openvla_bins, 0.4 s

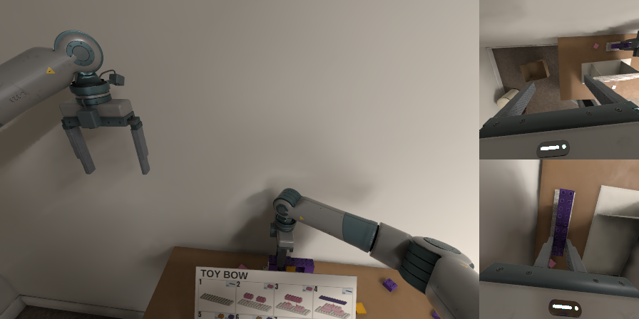R 145 354 782, 0 87 50, -8 50 -86, 31. L -303 21 540, 0 87 50, 100 1 -1, 128. Base. Camera 1568, 0 -86 -50

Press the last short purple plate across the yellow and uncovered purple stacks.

128 138 134 128 128 128 41 128 128 128 128 128 128 255 128 128 128
